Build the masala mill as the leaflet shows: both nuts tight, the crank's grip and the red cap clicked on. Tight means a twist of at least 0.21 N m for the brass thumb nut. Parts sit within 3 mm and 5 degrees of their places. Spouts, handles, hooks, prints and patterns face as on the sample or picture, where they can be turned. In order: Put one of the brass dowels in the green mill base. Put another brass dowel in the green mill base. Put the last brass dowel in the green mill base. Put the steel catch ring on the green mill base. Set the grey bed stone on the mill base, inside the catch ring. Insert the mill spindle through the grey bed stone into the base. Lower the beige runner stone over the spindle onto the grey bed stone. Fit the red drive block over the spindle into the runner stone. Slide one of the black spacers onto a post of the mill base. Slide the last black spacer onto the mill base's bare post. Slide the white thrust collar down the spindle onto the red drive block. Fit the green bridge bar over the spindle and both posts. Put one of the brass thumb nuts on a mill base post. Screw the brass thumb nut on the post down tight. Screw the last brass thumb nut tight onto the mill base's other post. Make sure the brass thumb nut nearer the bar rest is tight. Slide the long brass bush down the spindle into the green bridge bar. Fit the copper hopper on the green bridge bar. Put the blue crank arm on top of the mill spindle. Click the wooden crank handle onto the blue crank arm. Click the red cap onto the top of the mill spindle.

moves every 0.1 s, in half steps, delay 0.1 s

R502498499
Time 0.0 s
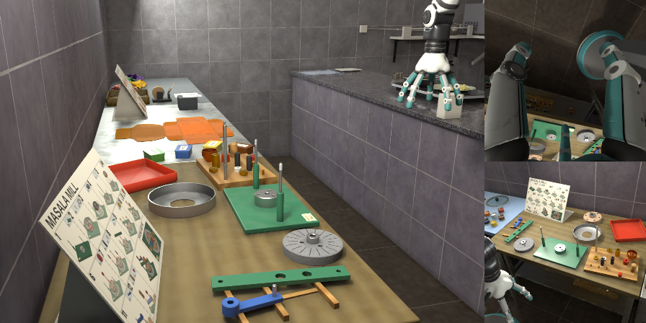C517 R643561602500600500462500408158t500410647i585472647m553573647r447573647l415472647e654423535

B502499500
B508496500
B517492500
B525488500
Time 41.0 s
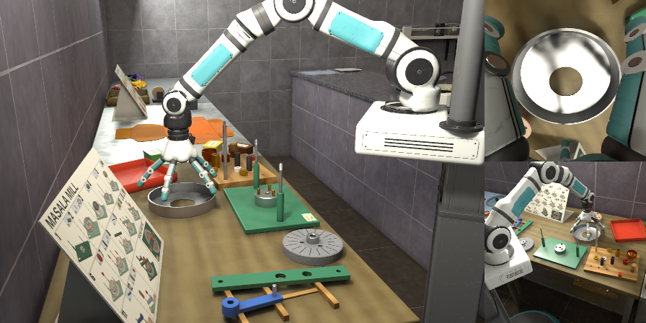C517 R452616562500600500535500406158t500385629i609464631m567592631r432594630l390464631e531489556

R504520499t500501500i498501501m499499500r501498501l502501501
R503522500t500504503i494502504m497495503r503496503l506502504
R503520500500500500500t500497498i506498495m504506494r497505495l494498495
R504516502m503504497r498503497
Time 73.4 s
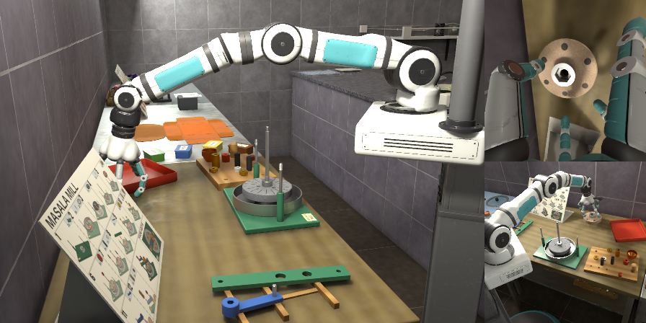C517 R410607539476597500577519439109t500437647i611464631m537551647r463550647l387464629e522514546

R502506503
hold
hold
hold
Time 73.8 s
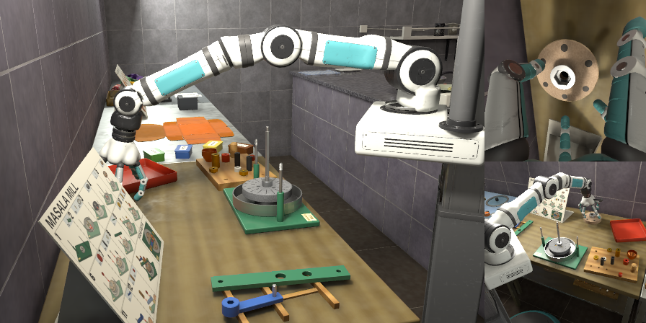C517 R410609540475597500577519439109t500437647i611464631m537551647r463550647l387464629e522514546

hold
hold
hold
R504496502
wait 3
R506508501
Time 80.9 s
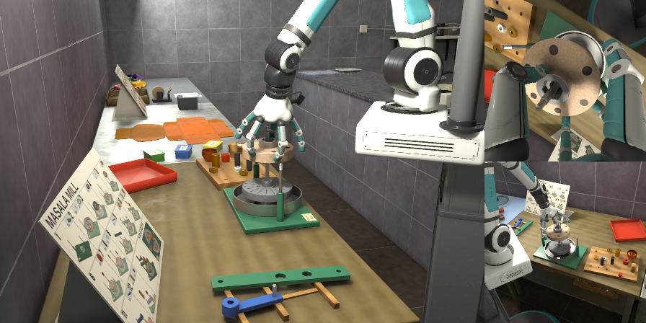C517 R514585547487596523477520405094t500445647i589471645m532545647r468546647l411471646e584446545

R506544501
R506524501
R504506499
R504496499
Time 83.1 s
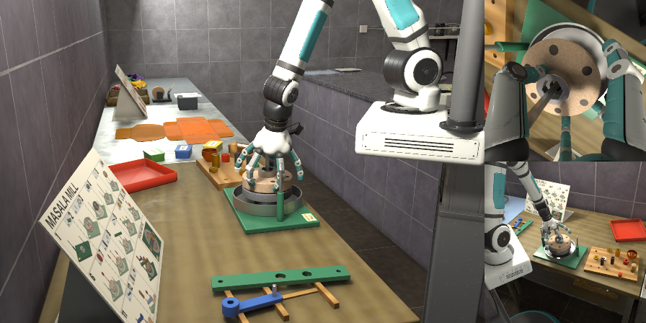C517 R514602547488597523476519405094t500446647i589471645m532545647r468546647l411471646e569452542

hold
R503490500504500499500
hold
hold
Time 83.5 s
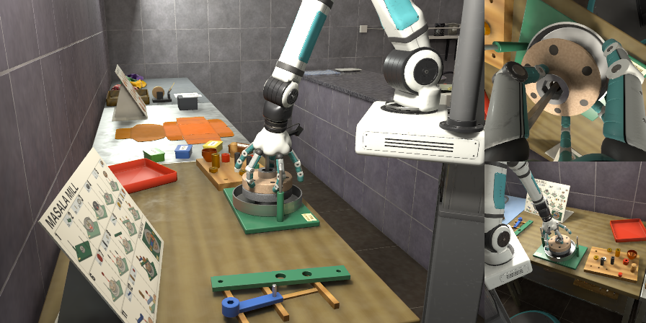C517 R514602547489597523476519405094t500445647i589471645m532545647r468546647l411471646e569452542

R503500500500500500500t500529492m484477494r516476494
R503498500t500510498m494492499r506492499
Rt500499500m500501500r500501500
Rm500501500
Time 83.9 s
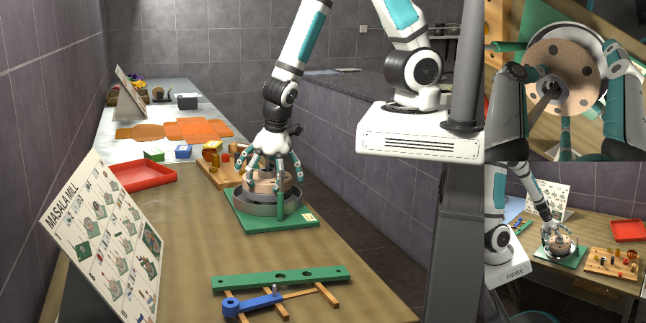C517 R514602546489597521476518405096t500444647i589471645m532545647r468546647l411471646e569452543

R503498500503500500500m500501500r500501500
Rt500501500m500501500r500501500
R504496502t500498500m502502500r498502500
R504492502t500494500i508498496m504505500r496505500l492498496
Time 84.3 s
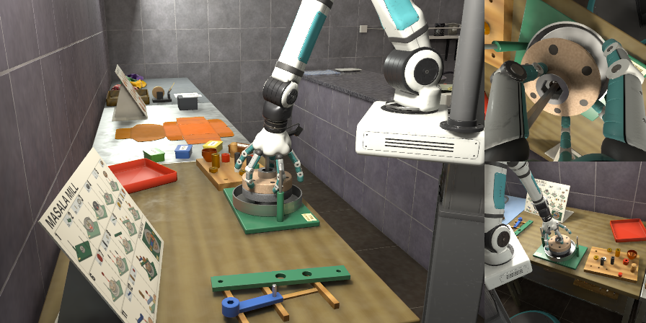C517 R514602546489597523476519405100t500442647i589471645m533547647r467548647l411471646e569452542

R503480500t500493500i515495491m504505500r496505500l487496492
R503466500t500496500i516495490m503503500r497502500l482494488
R503442500i514495490m501501500r499500500l484495489
R503422500i510497493r500499500l488496491
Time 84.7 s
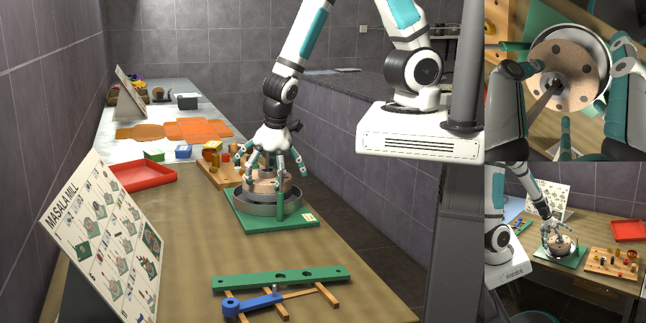C517 R514597546489597523476520405111t500436647i603466637m537551647r463552647l397466637e576449544

R503412500t500501500i507498494
R503416500l497499497
R501436502i502499498
R501458502i502499498l497499497
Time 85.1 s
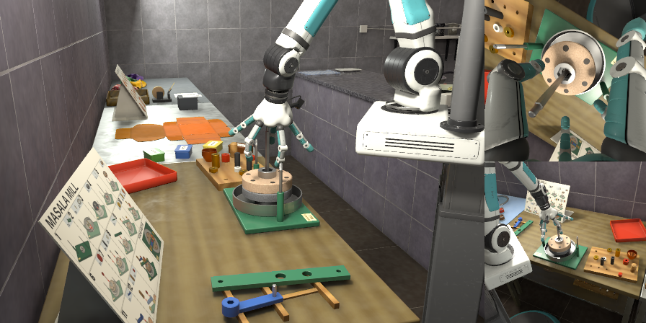C517 R514579546488597523476519405110t500437647i609465632m537551647r463552647l389464631e590444547

R501480502
R501492502i502500498
hold
Ri501500499
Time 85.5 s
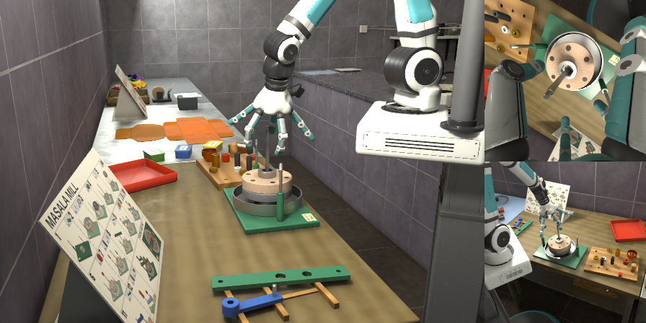C517 R514576546489597523476520405110t500437647i612464630m537551647r463552647l388464630e592444547

hold
hold
R501500502
R500502503
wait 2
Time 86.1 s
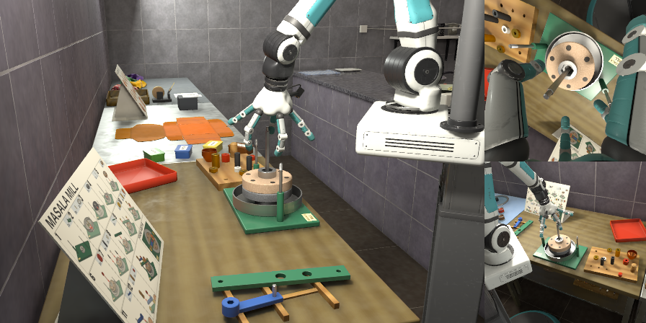C517 R514576546489597523476520405110t500437647i613464629m537551647r463552647l388464630e592444547

hold
Rt500498500i499500501m501501500r499500500l500500499
Rt500492501i493502506m505506501r495506501l506502505
Rt500482501i483505512m510514501r490514501l515505511
Rt500478500i477507515m514519500r487519500l521507513
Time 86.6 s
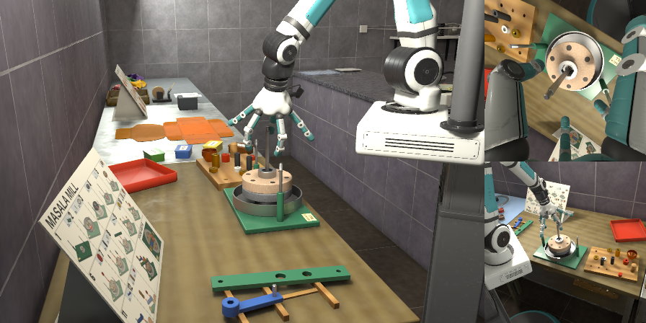C517 R514576546489597523476520405119t500432648i609465632m540554647r460555648l394465635e592444547

Rt500481499i479507512m511516499r489516499l518506509
hold
Rt500496499
Rl499500499
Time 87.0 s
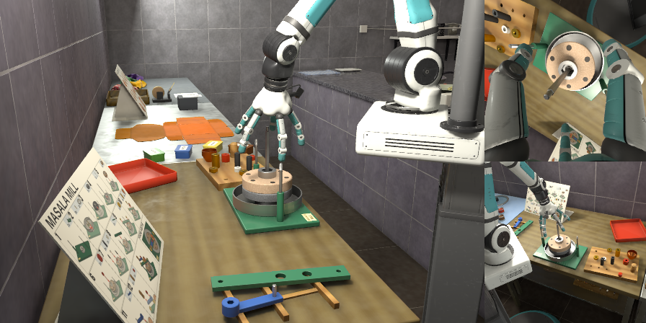C517 R514576546489597523476520405158t500410647i587472646m552573647r447573647l416473648e592444547

hold
R503490500t500504500i496501500m498497500r502497500l502501500
R503474500t500508500i493502500m496494500r504494500l507502500
R502454503t500510500i491503500m495492500r506492500l510503500
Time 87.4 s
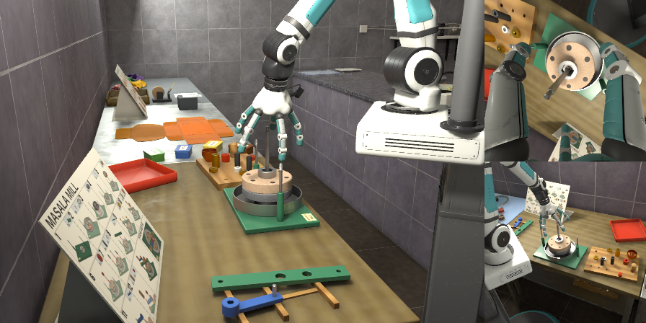C517 R514575546489597523476520405158t500412647i583473647m551571647r448571647l416473647e594443548

R499434506500502500500t500510500i491503500m494492500r506492500l510503500
R490430516502508499500t500508500i490503500m494491500r506492500l510503500
R476444534500518497500t500506500i490503500m494491500r505492500l510503500
R464466551500526497500t500505499i489503499m494491499r505492499l510503499
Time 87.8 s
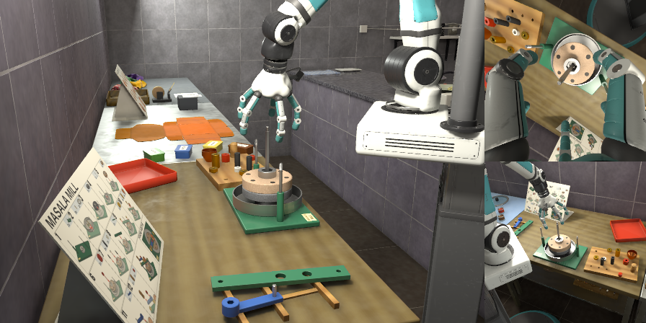C517 R512562548490597524473520406134t500425647i571477647m544561647r456561647l429477647e600443549

R455486563502532496500t500505500i489503500m494491500r505492500l510503500
R455500569502534496500t500507500i489504500m493491500r506492500l510503500
R458510569502536496500t500508500i489504500m493491500r506492500l510504500
R462516571500536497500t500508500i489504500m493491500r506492500l511504500
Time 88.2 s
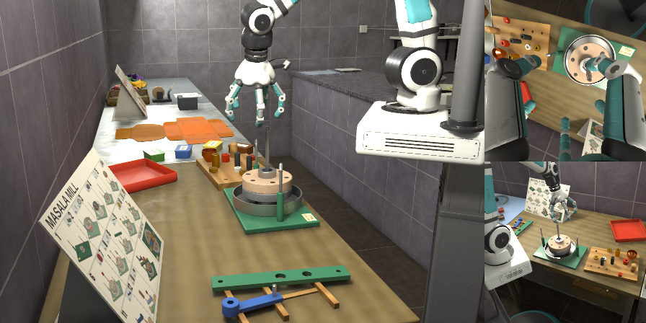C517 R502560562499597525451522415113t500432647i559481647m537550647r462552647l441480647e587445550

R464520571500536497500t500508500i489504500m493491500r506491500l511504500
R467524572500536497500t500508500i489504500m493490500r507491500l511503500
R470526572500536497500t500508500i489504500m493490500r507491500l511503500
R474526574500534497500t500509500i495501500m497496500r507491500l505502500
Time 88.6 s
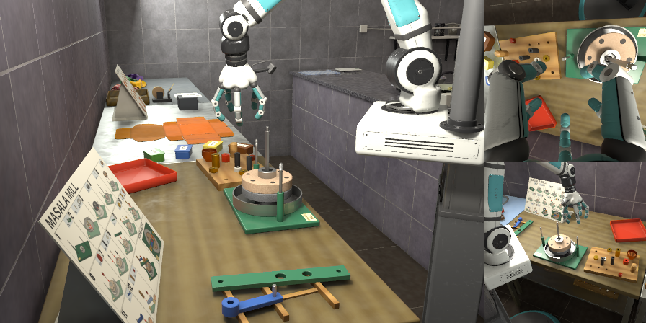C517 R494565577509597524431523432089t500442647i546485647m529539647r470542647l453485647e573450555

R477528574500534497500t500510500i495501500m497496500r503495500l505502500
R480528574500536497500t500511500r503495500l504501500
R482528575499536496500t500501499r502498499l503501499
R485528575498536497500t500509498i485505496m491487496r510487495l515505496
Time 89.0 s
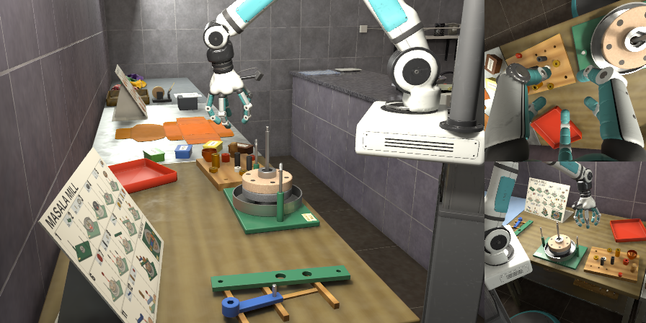C517 R489571593518596520416525453072t500454647i540487647m525534647r474535647l459487647e561457563

R489530577499534498500t500502500i499500500m499499500r501499500l501500500
R492530577499534498500t500504501
R493530579498536497500t500501501r496505502
R496530579498536497500
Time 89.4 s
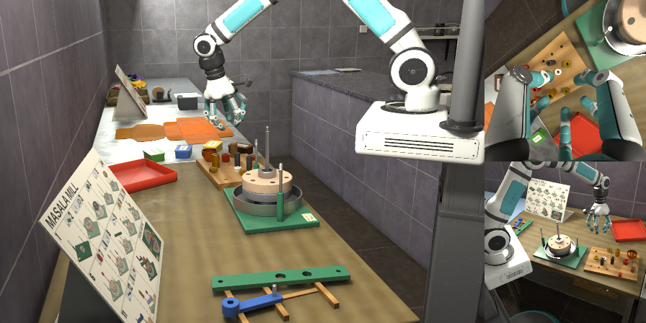C517 R486578609525596512407527476064t500457647i537488646m523531646r477532647l463488646e552467573

R499534580499536498500l499500500
R505536580499534498500i501500500
R507540581496534498500
R509548582496536498500
